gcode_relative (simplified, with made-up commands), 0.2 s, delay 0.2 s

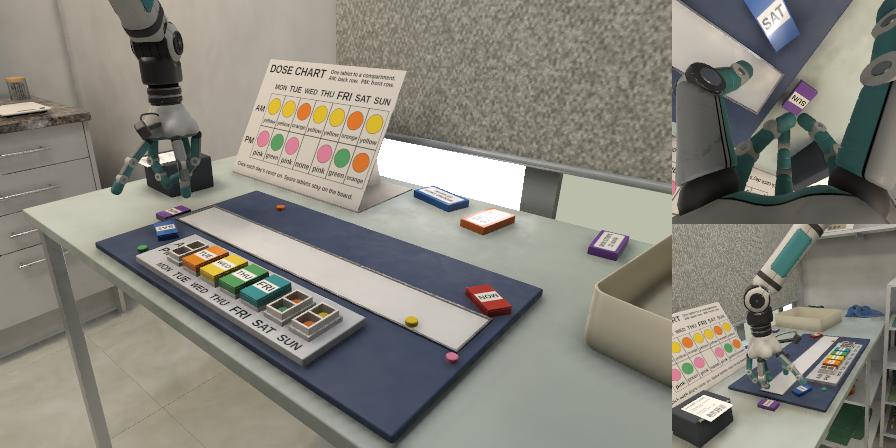R 528 419 77, -1 -6 -100, 23 97 -6, 63, tips 0 -66 147, 112 -37 130, 15 21 147, -16 22 147, 7 2 133. Base. Camera 151 -469 383, 61 69 -40, 75 -66 -1

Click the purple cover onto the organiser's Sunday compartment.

G91 G1 X2.8 Y5.7 Z-0.6 A0.9 B-0.6 C-16.0 S63.4
